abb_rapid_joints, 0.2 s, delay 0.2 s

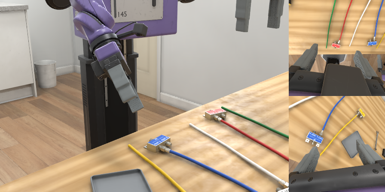R joints 150 16 1 130 -3 26 99, 526 -249 120, 69 8 -72, 63 -55 54, 94. L joints 137 -8 25 62 15 -90 53, 585 51 265, 0 0 -100, 0 -100 0, 94. Torso joints 684. Camera 1106 -570 362, -81 49 -33, 52 85 -1
T_ROB_R: MoveAbsJ [150.1,15.6,1.4,129.9,-2.9,26.4,98.6], vmax, fine, tool0;
T_ROB_R: g_MoveTo 94.0;
T_ROB_L: MoveAbsJ [136.6,-8.2,24.7,61.7,15.2,-90.2,53.1], vmax, fine, tool0;
T_ROB_L: g_MoveTo 94.0;
Set_torso [684.2];

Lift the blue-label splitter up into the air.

T_ROB_R: MoveAbsJ [147.7,19.2,9.1,135.8,-7.2,50.0,129.1], vmax, fine, tool0;
